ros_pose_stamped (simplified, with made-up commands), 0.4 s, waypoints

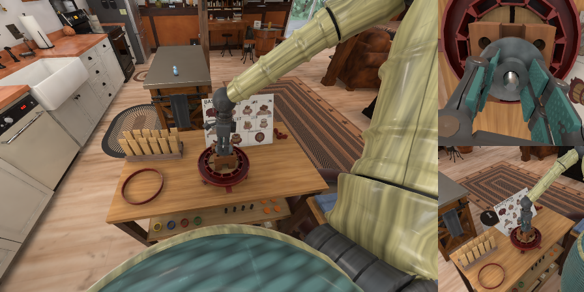R 585 -212 193, 0 -1 -100, 90 -43 0, 37. Base. Camera 126 -28 705, 65 -23 -72, -33 -94 0
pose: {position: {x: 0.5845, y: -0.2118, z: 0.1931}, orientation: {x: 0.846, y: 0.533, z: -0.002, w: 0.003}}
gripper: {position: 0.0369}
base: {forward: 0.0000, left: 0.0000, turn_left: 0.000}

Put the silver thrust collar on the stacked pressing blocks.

pose: {position: {x: 0.5841, y: -0.2110, z: 0.1922}, orientation: {x: 0.847, y: 0.531, z: 0.002, w: 0.002}}
gripper: {position: 0.0009}
base: {forward: 0.0002, left: 0.0000, turn_left: -0.001}
